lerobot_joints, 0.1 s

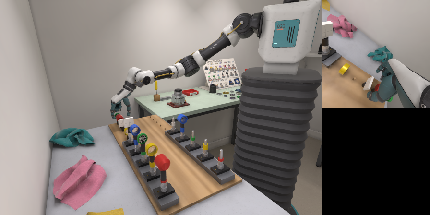R joints 14 51 66 40 -52 15, 446 -661 104, 0 0 -100, 86 -51 0, 41, tips 15 8 125, 15 85 125, 6 44 74, -10 40 66, -21 39 60. Torso joints 442. Base. Camera 1079 12 459, -78 -52 -34, -54 84 -4
{"j1.pos": 13.9, "j2.pos": 51.5, "j3.pos": 65.9, "j4.pos": 40.1, "j5.pos": -52.3, "j6.pos": 15.4, "grip.pos": 43, "thumb_x.pos": 14.8, "thumb_y.pos": 7.8, "thumb_z.pos": 124.7, "index_x.pos": 14.9, "index_y.pos": 85.0, "index_z.pos": 125.4, "middle_x.pos": 6.4, "middle_y.pos": 43.6, "middle_z.pos": 73.8, "ring_x.pos": -9.8, "ring_y.pos": 40.0, "ring_z.pos": 65.9, "little_x.pos": -21.4, "little_y.pos": 39.1, "little_z.pos": 59.6, "t1.pos": 441.7, "forward.pos": 0.0, "left.pos": 0.0, "turn_left.pos": 0.0}

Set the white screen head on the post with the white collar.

{"j1.pos": 14.1, "j2.pos": 50.9, "j3.pos": 65.2, "j4.pos": 39.7, "j5.pos": -51.9, "j6.pos": 15.0, "grip.pos": 40, "thumb_x.pos": 14.8, "thumb_y.pos": 10.8, "thumb_z.pos": 124.7, "index_x.pos": 14.9, "index_y.pos": 79.9, "index_z.pos": 125.4, "middle_x.pos": 6.4, "middle_y.pos": 44.1, "middle_z.pos": 73.1, "ring_x.pos": -9.9, "ring_y.pos": 39.9, "ring_z.pos": 65.8, "little_x.pos": -21.4, "little_y.pos": 39.4, "little_z.pos": 59.1, "t1.pos": 441.7, "forward.pos": 0.0, "left.pos": 0.1, "turn_left.pos": 0.0}
